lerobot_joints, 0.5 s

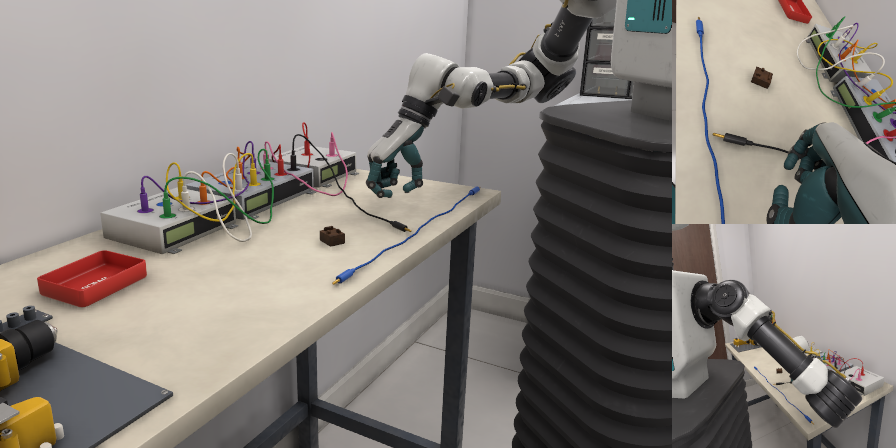R joints -28 49 137 28 -69 40, 306 -302 35, -15 11 -98, 99 -4 -15, 10, tips 17 29 106, 17 65 108, 6 43 74, -10 40 66, -22 39 59. Torso joints 362. Base. Camera 761 765 390, -28 -90 -33, -95 30 -1
{"j1.pos": -28.4, "j2.pos": 48.6, "j3.pos": 136.8, "j4.pos": 27.5, "j5.pos": -68.5, "j6.pos": 39.9, "grip.pos": 10, "thumb_x.pos": 17.3, "thumb_y.pos": 29.4, "thumb_z.pos": 106.3, "index_x.pos": 17.4, "index_y.pos": 64.9, "index_z.pos": 108.0, "middle_x.pos": 6.4, "middle_y.pos": 43.0, "middle_z.pos": 74.4, "ring_x.pos": -10.0, "ring_y.pos": 40.3, "ring_z.pos": 66.2, "little_x.pos": -21.5, "little_y.pos": 39.4, "little_z.pos": 59.3, "t1.pos": 362.0, "forward.pos": 0.0, "left.pos": 0.0, "turn_left.pos": 0.0}

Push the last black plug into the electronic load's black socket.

{"j1.pos": -26.9, "j2.pos": 48.0, "j3.pos": 134.6, "j4.pos": 38.5, "j5.pos": -58.5, "j6.pos": 34.6, "grip.pos": 10, "thumb_x.pos": 17.0, "thumb_y.pos": 29.0, "thumb_z.pos": 106.2, "index_x.pos": 17.1, "index_y.pos": 64.6, "index_z.pos": 108.0, "middle_x.pos": 6.4, "middle_y.pos": 43.1, "middle_z.pos": 74.6, "ring_x.pos": -10.1, "ring_y.pos": 40.3, "ring_z.pos": 66.3, "little_x.pos": -20.9, "little_y.pos": 39.5, "little_z.pos": 58.5, "t1.pos": 362.0, "forward.pos": 0.0, "left.pos": 0.0, "turn_left.pos": 0.0}
